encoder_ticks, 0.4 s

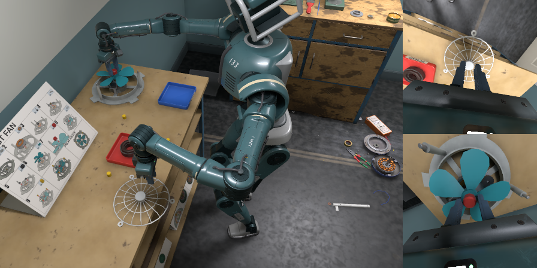R joints 85 24 -75 37 -103 93 -138, 638 -293 111, 0 0 -100, 50 86 0, 35. L joints 86 71 -80 105 -90 97 -158, 429 366 149, 0 0 -100, 20 98 0, 20. Torso joints 413. Base. Camera 286 989 1065, -3 -66 -75, -100 7 -2
3009,2317,1193,2468,871,3110,481,35,3025,2853,1141,3239,1029,3147,253,20,413,0,0,2048

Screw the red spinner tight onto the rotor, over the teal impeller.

3014,2317,1181,2467,881,3108,220,35,3025,2853,1141,3238,1029,3147,253,20,413,0,0,2048
